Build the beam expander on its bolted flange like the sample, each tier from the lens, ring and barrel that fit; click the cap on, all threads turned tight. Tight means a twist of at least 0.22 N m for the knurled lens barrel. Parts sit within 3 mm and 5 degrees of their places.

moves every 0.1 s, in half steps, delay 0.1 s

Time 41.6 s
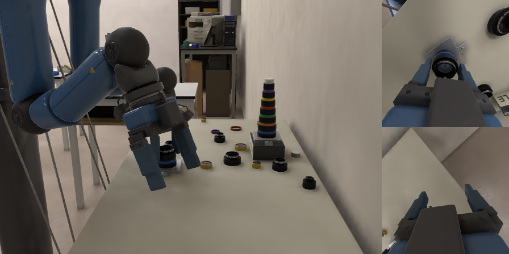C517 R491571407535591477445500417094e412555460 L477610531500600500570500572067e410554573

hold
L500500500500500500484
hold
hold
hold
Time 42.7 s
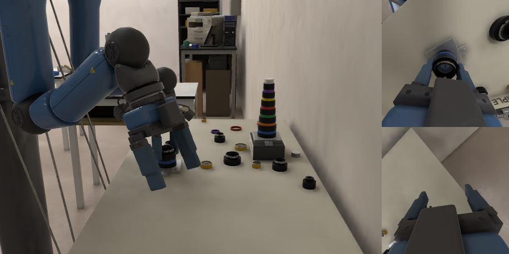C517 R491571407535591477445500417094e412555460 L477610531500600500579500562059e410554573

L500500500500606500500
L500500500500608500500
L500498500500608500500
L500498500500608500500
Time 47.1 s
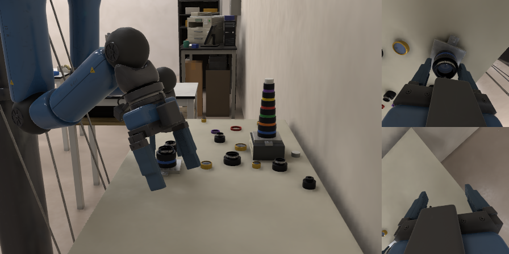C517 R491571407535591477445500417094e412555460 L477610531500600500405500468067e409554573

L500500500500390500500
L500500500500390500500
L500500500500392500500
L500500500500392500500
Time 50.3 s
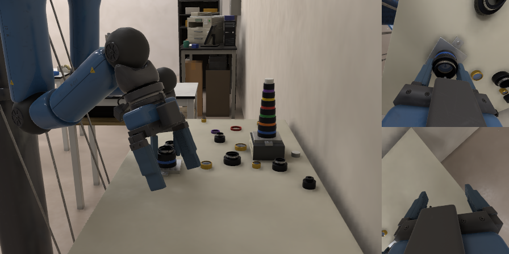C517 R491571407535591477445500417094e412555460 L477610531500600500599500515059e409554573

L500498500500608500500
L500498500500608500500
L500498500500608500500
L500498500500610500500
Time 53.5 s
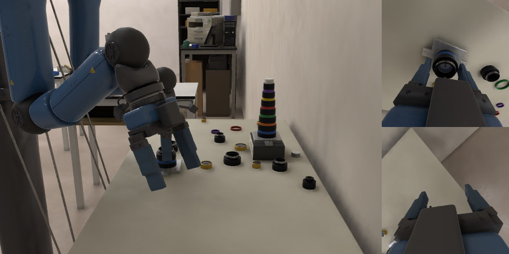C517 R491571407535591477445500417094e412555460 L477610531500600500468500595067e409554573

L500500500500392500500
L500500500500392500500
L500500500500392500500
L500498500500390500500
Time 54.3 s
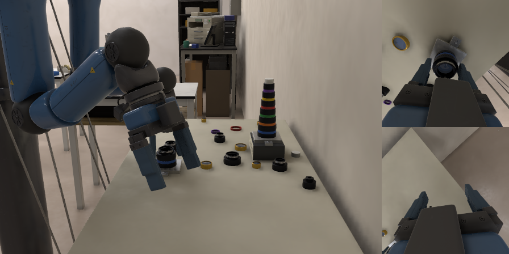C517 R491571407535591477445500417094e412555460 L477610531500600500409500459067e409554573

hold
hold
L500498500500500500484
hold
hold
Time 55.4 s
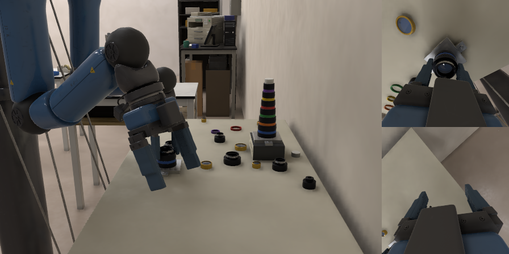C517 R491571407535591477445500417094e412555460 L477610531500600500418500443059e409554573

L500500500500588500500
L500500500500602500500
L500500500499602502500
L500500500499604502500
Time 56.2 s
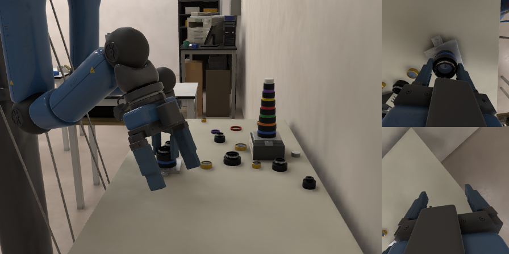C517 R491571407535591477445500417094e412555460 L477610531500600500431500573058e409554573

L502500501500600500500
L500500500500566500500
L502500501500526500500
hold
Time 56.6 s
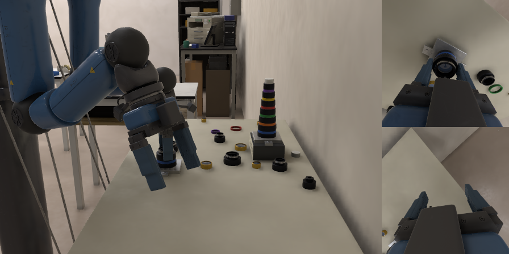C517 R491571407535591477445500417094e412555460 L477610531500600500481500598059e409554573

hold
L500500500500514500500
L500500500500524500500
L500500500500522500500
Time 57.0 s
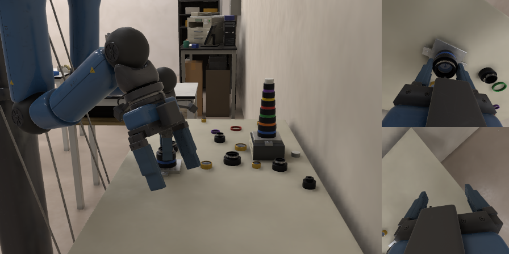C517 R491571407535591477445500417094e412555460 L478610531500600500486500599059e409554573

L498500499
hold
hold
L498500499500506500510
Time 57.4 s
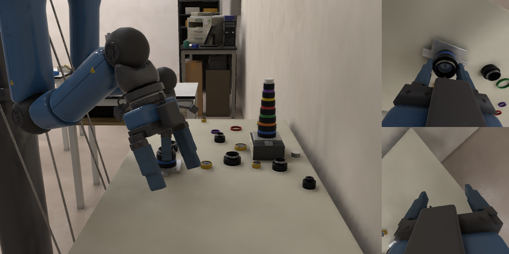C517 R491571407535591477445500417094e412555460 L478610531500600500491500600059e409554573

L498500499500506500508
hold
hold
hold
hold
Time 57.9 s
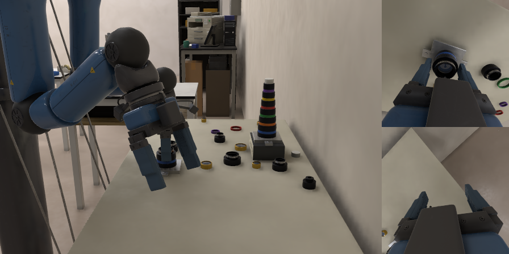C517 R491571407535591477445500417094e412555460 L477610531500600500493500600067e409554573

hold
hold
L500482500500486500500
L502464501500470500500
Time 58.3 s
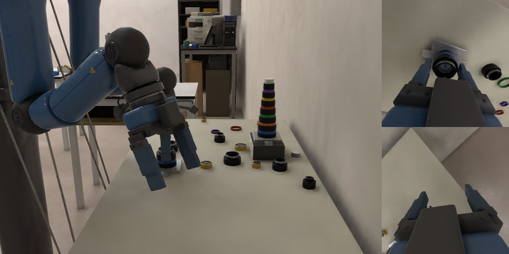C517 R491571407535591477445500417094e412555460 L477609531500600500489500599067e409554573

L511456507500454500500
L523460514500442500488
L535474524500438500500
L546490531502436501500
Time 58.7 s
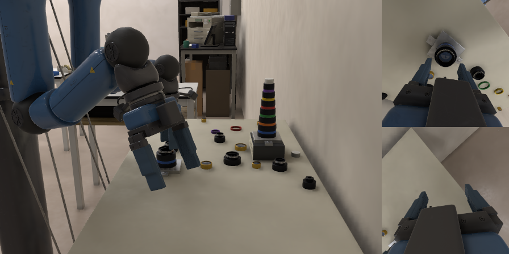C517 R491571407535591477445500417094e412555460 L482601534500600499450501587067e412555571

L549500534502436501500
L549504534500436500500
L550504532500436500500
L550504532501436498500
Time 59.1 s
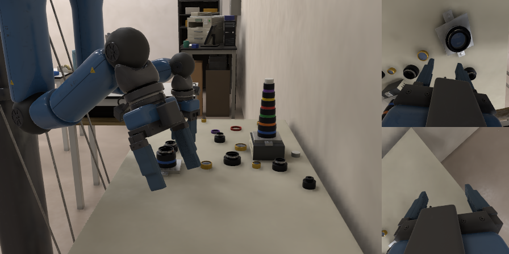C517 R491571407535591477445500417094e412555460 L493601542499600499415500552055e419555567

L549506534502436499500
L547506533502436501500
L548506531500436500500
L550506532501436498500
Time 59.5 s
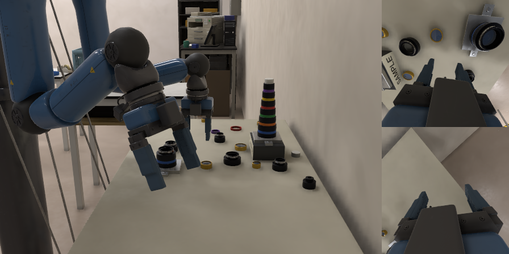C517 R491571407535591477445500417094e412555460 L504603549500600500400500504055e427555565

L549506534501436498500
L547506533500436500500
L547506533500436500500
L550506532502436501500
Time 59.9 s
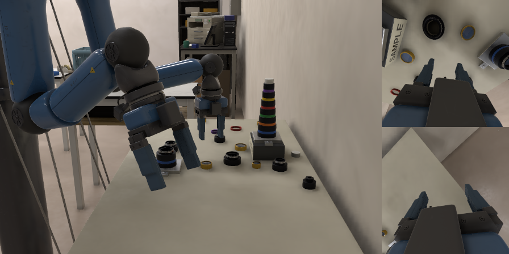C517 R491571407535591477445500417094e412555460 L515604556500600499410500456055e436554564

L550506532502436501500
L550506532501438498500
L549508534501436498500
L547508533500436500500
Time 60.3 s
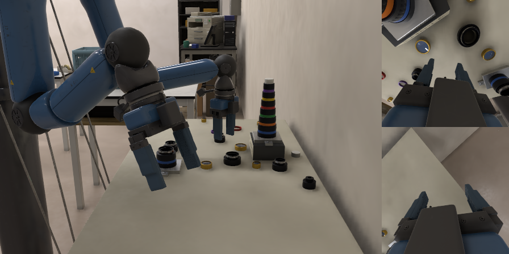C517 R491571407535591477445500417094e412555460 L527606563500600500442500418055e447552565

L547510533500444500500
L546512531501456498500
L535516524501472498500
L525516517500488500500
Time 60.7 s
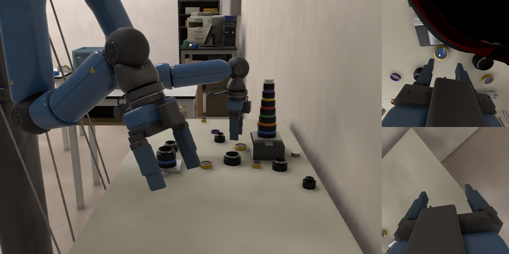C517 R491571407535591477445500417094e412555460 L536609569500600500473500404055e456548567

L513510507
hold
L500500500
hold
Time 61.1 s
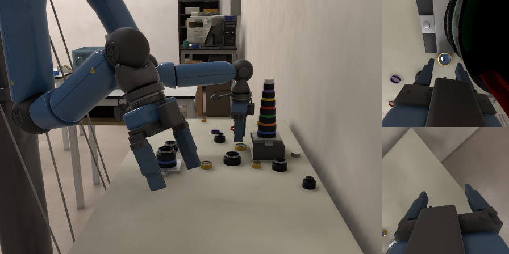C517 R491571407535591477445500417094e412555460 L538611570500600500474500403055e458548567

hold
L499512502
L498524501
L498528501
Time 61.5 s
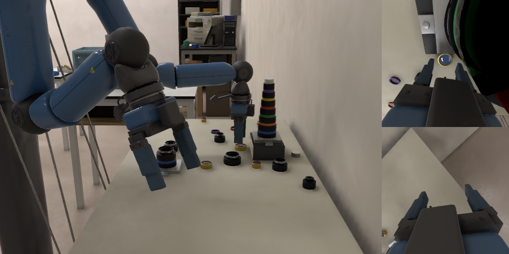C517 R491571407535591477445500417094e412555460 L538613571500600500474500403055e458548567

L500526500
L500520500
L498514499
hold
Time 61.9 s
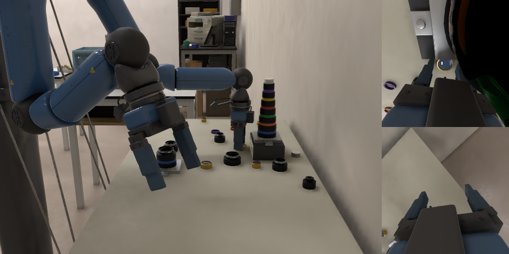C517 R491571407535591477445500417094e412555460 L538618571500600500474500403055e459547567

hold
L500500500500500500477
hold
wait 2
L500498500
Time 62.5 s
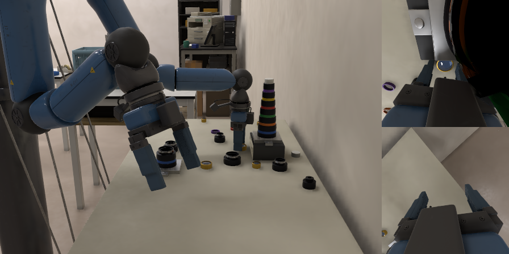C517 R491571407535591477445500417094e412555460 L538618571500600500474500403045e459547567

hold
hold
hold
L495484497500496500490
L486468492500490500500
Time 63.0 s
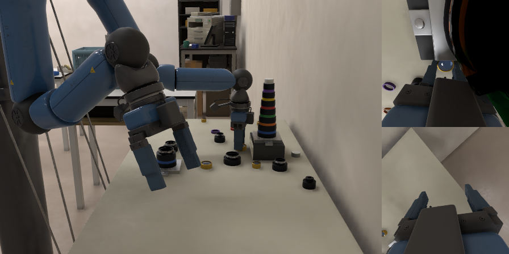C517 R491571407535591477445500417094e412555460 L538617570500600500475500403040e458548567

L466464479500486500500
L448466464500484500500
L431470455500482500500
L424472451500482500500
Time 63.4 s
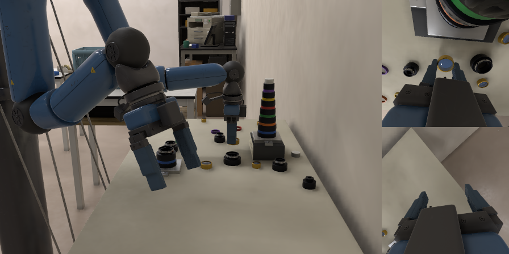C517 R491571407535591477445500417094e412555460 L527610564501600500487500401040e446552565

L421474448499482502500
L421476446499482502500
L421476448499482502500
L421476448499482502500
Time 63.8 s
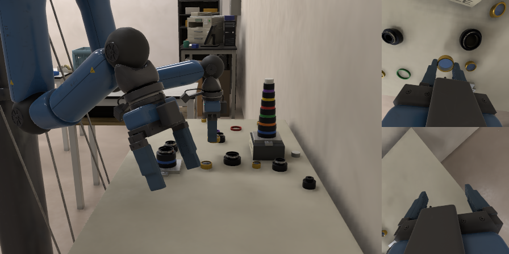C517 R491571407535591477445500417094e412555460 L509604552500600500501500400040e430555564

L421478448500482500500
L421478446500482500500
L421480446498482501500
L422486449498482501500
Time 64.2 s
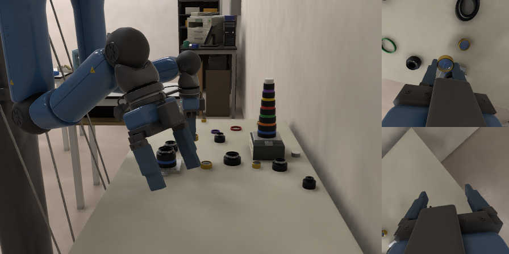C517 R491571407535591477445500417094e412555460 L491599541501600500515500401040e417555567

L426494452499484502500
L436500459499488502500
L456510470498492499500
L474518481498496499500
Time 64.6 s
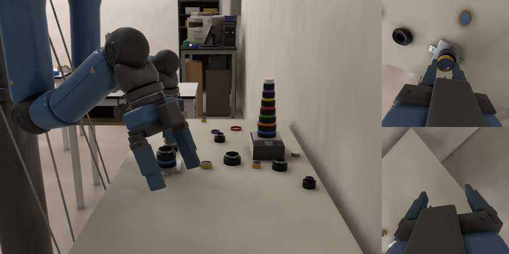C517 R491571407535591477445500417094e412555460 L478599532501600500524500403040e410554573

L487514493
L497504497
hold
hold
hold
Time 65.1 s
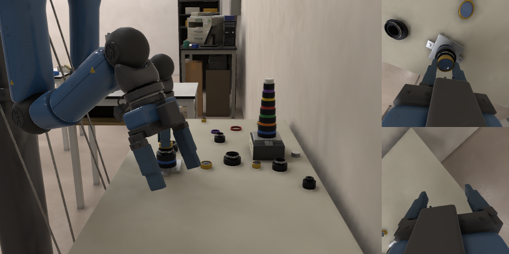C517 R491571407535591477445500417094e412555460 L476601531500600500525500403040e409554574

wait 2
L500504500
L500510500
L500510500
L500508500
L500506500
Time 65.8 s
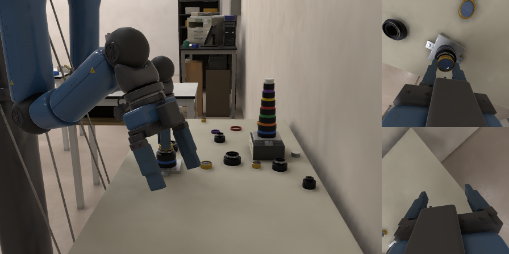C517 R491571407535591477445500417094e412555460 L476603531500600500525500403040e409554574

L500506500
hold
hold
L498502499500500500510
L498502499500500500508
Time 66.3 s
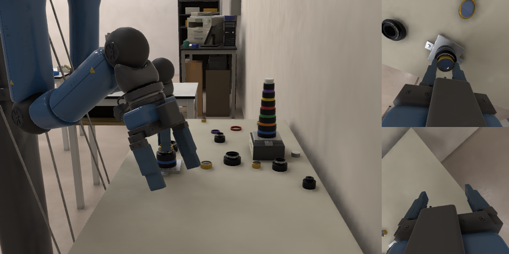C517 R491571407535591477445500417094e412555460 L476603531500600500525500403040e409554574

hold
hold
L500500500
hold
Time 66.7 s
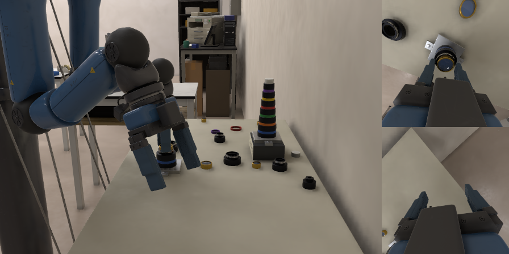C517 R491571407535591477445500417094e412555460 L476604531500600500525500403048e409554574

hold
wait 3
L501484504500496500521
L503468513500494500500
L506470539500492500500
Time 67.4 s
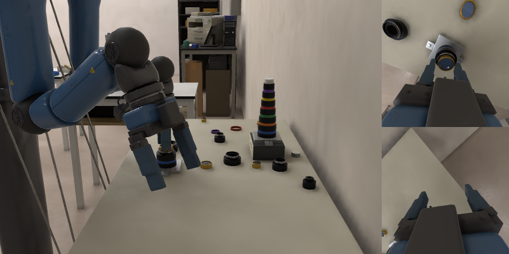C517 R491571407535591477445500417094e412555460 L476600532500600500527499404055e409554574

L512484565502488501500
L515496585502486501500
L516502595500486500500
L515506601500486500500
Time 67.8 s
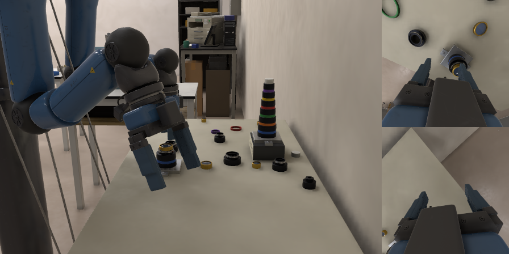C517 R491571407535591477445500417094e412555460 L480598550500600499537499407069e404553570

L513510601502486501500
L509510600502486501500
L507510601502488499500
L506510603502488499500
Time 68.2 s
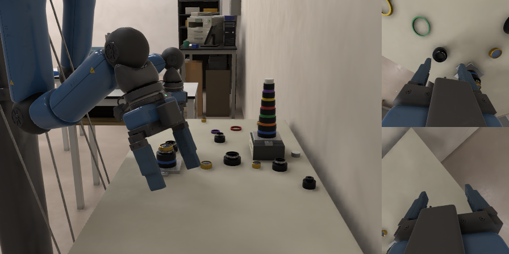C517 R491571407535591477445500417094e412555460 L482600572500600499546499411069e404554564

L504510602502486501500
L500512601502486501500
L498512601502486501500
L496510600504486501500
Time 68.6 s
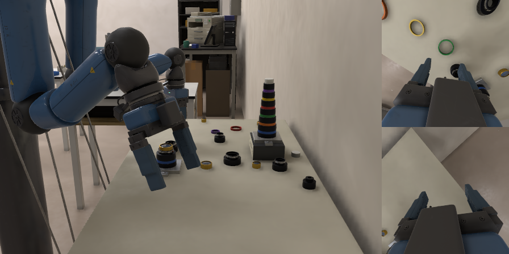C517 R491571407535591477445500417094e412555460 L483603594500600499555499417069e411555561

L494510602504486501500
L492510601502488501500
L490510601502488501500
L488510600502486501500
